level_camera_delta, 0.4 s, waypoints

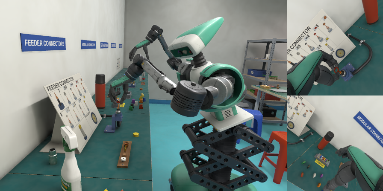R -21 87 1347, 1 100 -1, -100 0 -6, 96, tips 15 -12 123, 21 106 124, 4 106 125, -13 107 122, -28 104 102. L -106 263 928, -1 100 -2, 98 0 -20, 12, tips 15 -36 124, 23 -63 125, 6 -62 125, -10 -42 56, -22 -42 51. Camera 1075, 1 24 97, 100 -5 0

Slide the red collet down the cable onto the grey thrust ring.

R500500500 L501516498497500505488t501495498i499503499m500502499r500500500l501501501
